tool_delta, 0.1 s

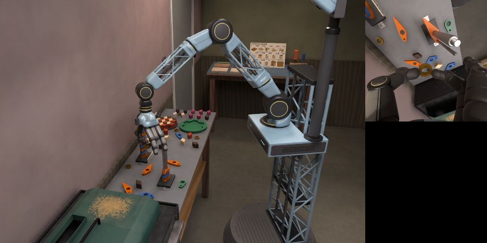R -195 777 1364, 0 99 -16, 73 -11 -67, 26, tips 0 -27 158, 30 98 175, 0 22 161, -30 94 177. Base. Camera 1017, -1 43 90, 100 2 0

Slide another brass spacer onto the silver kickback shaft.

R529528469496503469486t500509496i500498501m500485493r500500500 B500500500
